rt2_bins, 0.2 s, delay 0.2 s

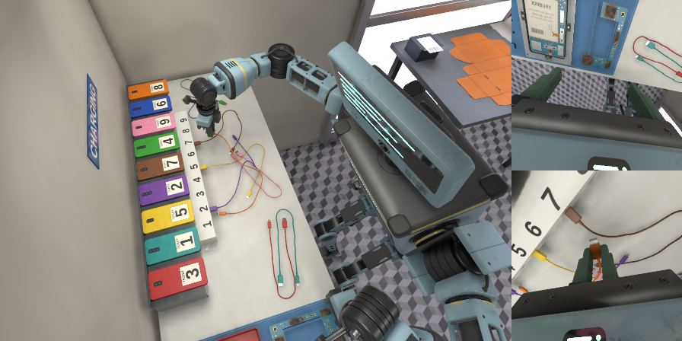R 516 -469 937, 1 1 -100, -52 -86 -1, 15. L 367 298 1093, 1 1 -100, -2 -100 -1, 110. Base. Camera 566 299 1857, -15 -51 -85, -96 29 0

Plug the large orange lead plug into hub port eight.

0 141 114 111 127 128 161 255 128 128 128 128 128 128 0 128 128 128
